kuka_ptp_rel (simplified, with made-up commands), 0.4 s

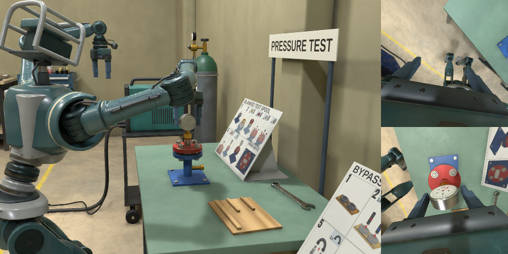R joints 115 43 -98 91 -71 98 161, 482 -215 222, 0 1 -100, 92 -39 0, 77. L joints -16 140 41 90 138 -102 30, 391 284 378, 0 0 -100, 0 -100 0, 110. Torso joints 304. Base. Camera -412 -1280 499, 64 74 -21, 76 -65 0

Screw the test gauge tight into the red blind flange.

R: PTP_REL {A1 -1.66, A2 0.07, A3 2.49, A4 0.01, A5 -1.34, A6 1.44, A7 -40.55}
